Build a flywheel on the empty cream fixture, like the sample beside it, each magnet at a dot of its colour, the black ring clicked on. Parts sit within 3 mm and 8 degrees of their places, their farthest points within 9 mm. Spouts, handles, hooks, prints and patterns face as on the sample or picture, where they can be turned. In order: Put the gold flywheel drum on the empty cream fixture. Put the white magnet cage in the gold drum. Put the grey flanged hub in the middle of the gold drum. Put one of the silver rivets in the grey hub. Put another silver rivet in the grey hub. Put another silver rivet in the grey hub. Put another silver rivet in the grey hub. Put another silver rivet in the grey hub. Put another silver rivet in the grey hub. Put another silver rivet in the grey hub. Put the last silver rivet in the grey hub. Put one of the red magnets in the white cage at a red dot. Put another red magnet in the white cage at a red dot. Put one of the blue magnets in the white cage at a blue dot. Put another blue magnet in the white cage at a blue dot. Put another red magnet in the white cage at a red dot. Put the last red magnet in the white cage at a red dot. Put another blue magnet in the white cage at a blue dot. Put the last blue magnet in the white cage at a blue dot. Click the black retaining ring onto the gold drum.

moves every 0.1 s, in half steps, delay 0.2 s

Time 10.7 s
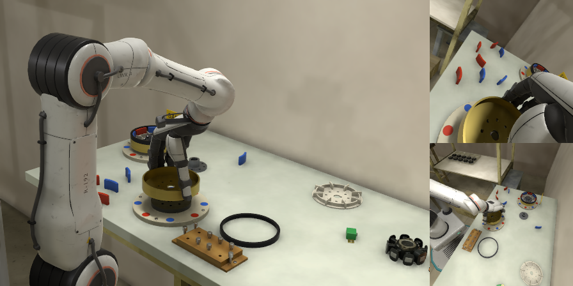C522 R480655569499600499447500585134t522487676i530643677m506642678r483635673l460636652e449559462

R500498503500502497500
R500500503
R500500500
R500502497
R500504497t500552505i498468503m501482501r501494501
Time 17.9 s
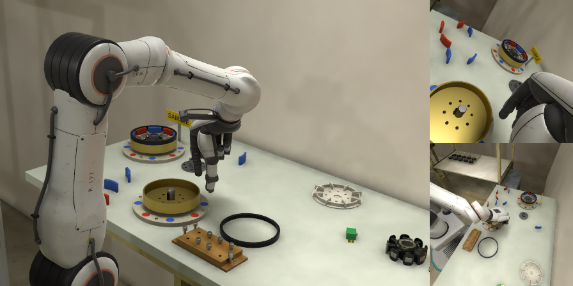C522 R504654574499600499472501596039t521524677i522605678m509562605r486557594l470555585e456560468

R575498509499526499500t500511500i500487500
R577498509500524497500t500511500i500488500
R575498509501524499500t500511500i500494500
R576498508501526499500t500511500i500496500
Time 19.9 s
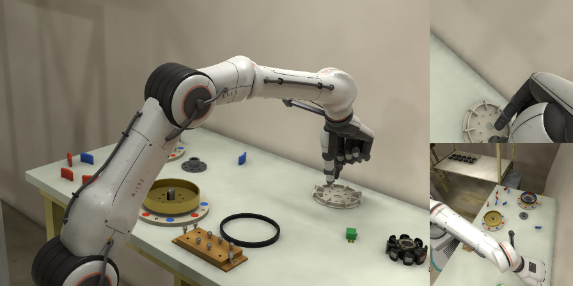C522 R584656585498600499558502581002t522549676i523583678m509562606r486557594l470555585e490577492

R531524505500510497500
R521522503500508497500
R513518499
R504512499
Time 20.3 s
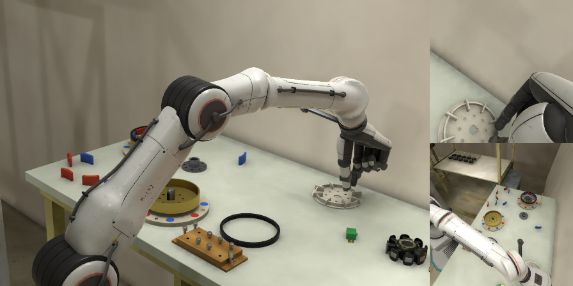C522 R596662586498600499568502573002t522549676i523583678m509562606r486557594l470555585e496585496

hold
R499500499
hold
hold
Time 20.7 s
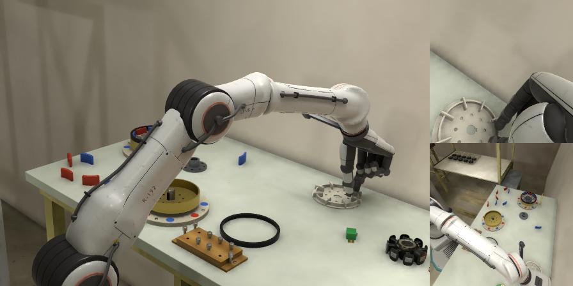C522 R597665586499600499569501572002t522549676i523583678m509562606r486557594l470555585e497585496

R500504497
R499508496
R499516493501502499500
R499518493
R499518496
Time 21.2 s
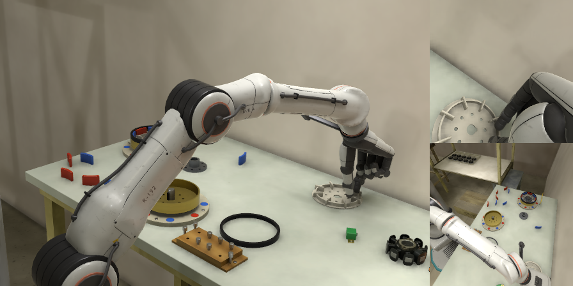C522 R597666586499600499569501572002t522549676i523583678m509562606r486557594l470555585e497585497

R499512499t500502500i500498500
R500506497t500505500i500496500
hold
R500500494t499504500i500496500
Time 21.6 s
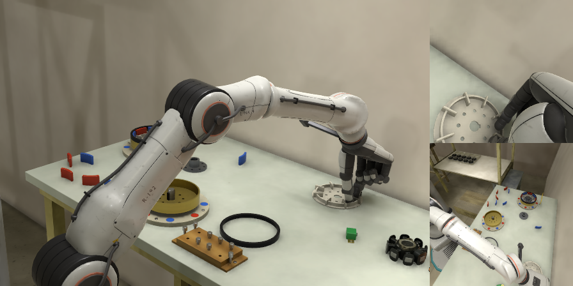C522 R597670586500600500570500572001t522550676i523582678m509562606r486557594l470555585e497585496

R500500494t500504500i501496500
R503500495t500499500i501496500
Rt499500500
Rt501514495i502487495m500500498r500500498l500500498
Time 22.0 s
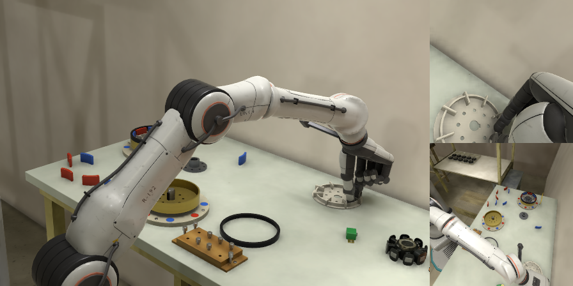C522 R597670585500600500570500572000t522554677i523578678m509562606r486557594l470555585e497585496

R499500496t503530488i505475488m500499495r500500496l501500496
R499500496t505539482i507465482r500500496
Ri507466482m500500495r500500496l501501496
Rm500500495r500500496l501501496
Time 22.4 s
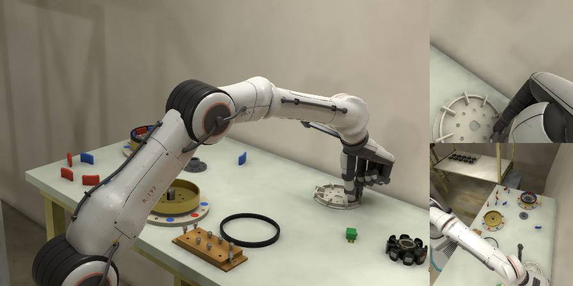C522 R598670585499600500570500572000t521556676i523575677m509561602r486557591l470556582e497585496

Rr500500496
R499498499m500500496r500501496l500501497
R499492499m500500496r500501496l500501497
R497482497
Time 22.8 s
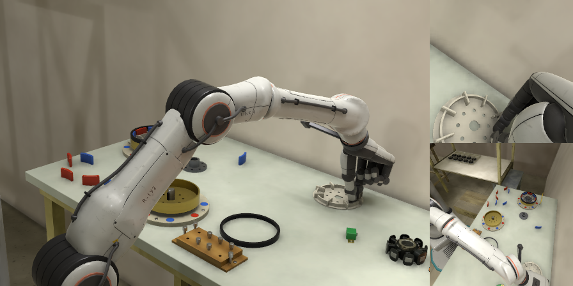C522 R598670585500600500570500572000t521557676i524575677m509561597r486557587l470556578e497585496

R492464497500502500500m500500496r499501497l500501497
R482450495500508500500
R458442492500518500500m500501497r499502498l500501498
R437444489500528500500
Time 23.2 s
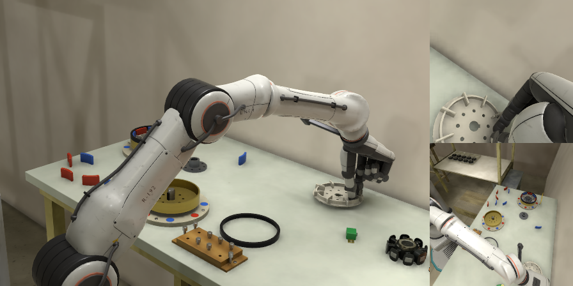C522 R597667585499600500570500571000t521557676i524575677m509562593r486558582l470558574e496584496

R424452487500534500500m500502498r500502498l500501499
R420462485500536500500
R419474486500538500500
R419482486499538501500
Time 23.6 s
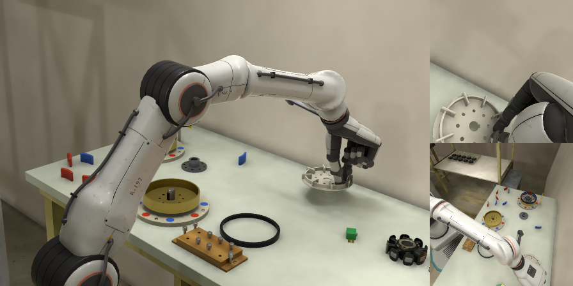C522 R586656583500600501582500557000t521557676i524575677m509563590r486560580l469559573e484574491

R419490486499536501500
R419494486499536501500
R419498486499538501500
R419498486499538501500
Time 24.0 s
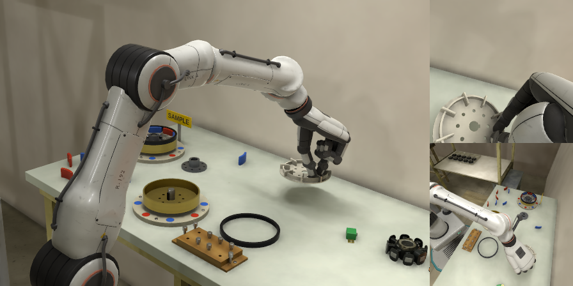C522 R568652581501600502595499532000t521557676i524575677m509564589r486560580l469560572e471567487

R419498486499536501500
R420498485497536503500
R420500485498538504500
R419500486500538503500
